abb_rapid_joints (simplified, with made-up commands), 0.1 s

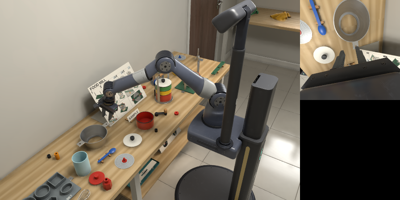R joints -35 57 54 -10 55 -55, 605 347 186, 28 2 -96, 96 8 28, 35. Torso joints 571. Base. Camera -359 1170 1182, 49 -64 -59, -82 -58 -5
MoveAbsJ [-35.2,56.8,54.3,-10.0,55.5,-54.8], v10, fine, tool0;
g_MoveTo 35.4;
Set_torso [571.0];
Set_base [0.0,0.0,0.0];

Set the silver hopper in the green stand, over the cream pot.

MoveAbsJ [-34.4,56.4,57.8,-3.6,47.7,-79.8], v300, fine, tool0;
Set_base [0.1,0.1,0.0];
